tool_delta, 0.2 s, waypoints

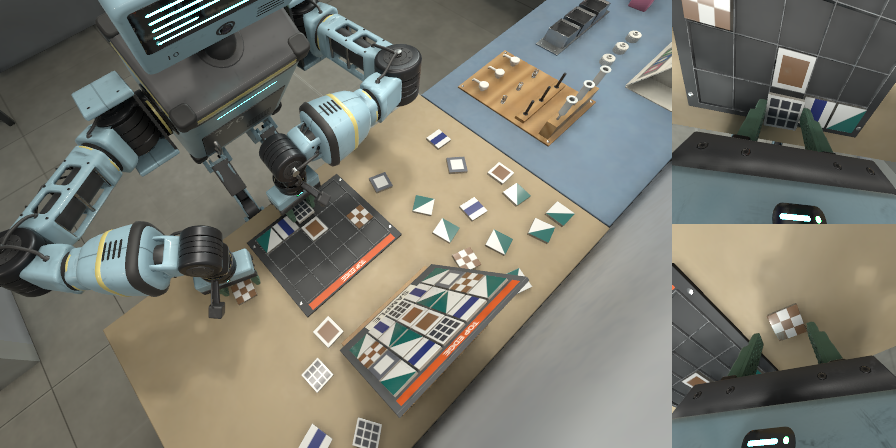R -262 728 204, 0 100 0, -94 0 -35, 62. L -133 726 389, 1 100 0, -75 0 -66, 47. Base. Camera 774, -6 90 43, 100 7 0

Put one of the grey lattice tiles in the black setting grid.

R504504504500500486500 L500500500500500500495 B500500500
